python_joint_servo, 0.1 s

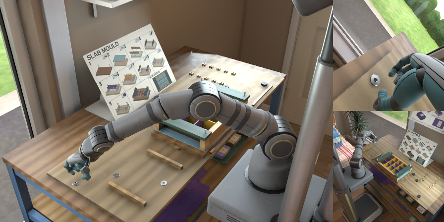R joints -39 51 0 67 -34 34 54, 561 351 34, -1 -1 -100, 99 15 -1, 18, tips 14 18 90, 14 61 92, 5 36 62. Torso joints 541. Base. Camera -187 883 879, 49 -67 -56, -81 -59 -1
arm.servo_j([-0.681, 0.890, 0.000, 1.177, -0.587, 0.589, 0.946])
arm.gripper.move(0.018)
arm.move_thumb(0.014, 0.018, 0.090)
arm.move_index(0.014, 0.061, 0.092)
arm.move_middle(0.005, 0.036, 0.062)
torso.move(0.541)
base.move(0.000, 0.000, 0.000)

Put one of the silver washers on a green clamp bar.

arm.servo_j([-0.659, 0.937, 0.037, 1.109, -0.582, 0.577, 0.872])
arm.move_index(0.013, 0.061, 0.092)
